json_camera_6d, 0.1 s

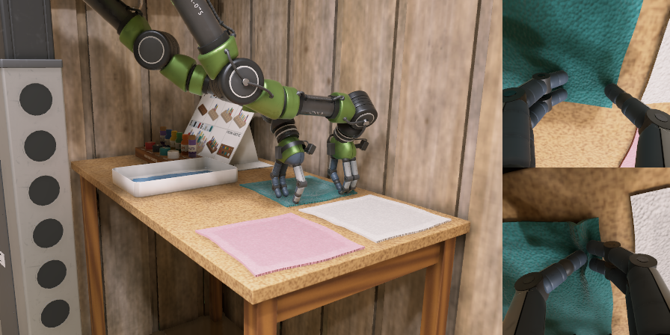R 253 58 1319, 5 97 23, 48 18 -86, 0, tips 0 -8 143, 12 9 145, -12 9 145. L 98 71 1240, 0 97 25, 52 22 -83, 43, tips 0 30 146, 12 -29 146, -12 -30 147. Base. Camera 1167, 1 -97 -22
{"right": {"position": [0.253, 0.058, 1.319], "rotation": [0.874, -0.155, 0.461, 0.484, 0.178, -0.857], "gripper": 0.000, "thumb": [0.000, -0.008, 0.143], "index": [0.012, 0.009, 0.145], "middle": [-0.012, 0.009, 0.145]}, "left": {"position": [0.098, 0.071, 1.240], "rotation": [0.856, -0.125, 0.502, 0.517, 0.215, -0.828], "gripper": 0.043, "thumb": [0.000, 0.030, 0.146], "index": [0.012, -0.029, 0.146], "middle": [-0.012, -0.030, 0.147]}, "base": [0.000, 0.000, 0.000]}

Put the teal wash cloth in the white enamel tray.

{"right": {"position": [0.253, 0.061, 1.320], "rotation": [0.874, -0.156, 0.461, 0.484, 0.179, -0.857], "gripper": 0.000, "thumb": [0.000, 0.002, 0.138], "index": [0.012, 0.000, 0.142], "middle": [-0.012, 0.000, 0.141]}, "left": {"position": [0.099, 0.072, 1.240], "rotation": [0.856, -0.125, 0.502, 0.517, 0.215, -0.828], "gripper": 0.042, "thumb": [0.000, 0.031, 0.146], "index": [0.012, -0.029, 0.147], "middle": [-0.012, -0.029, 0.147]}, "base": [0.000, 0.000, 0.000]}
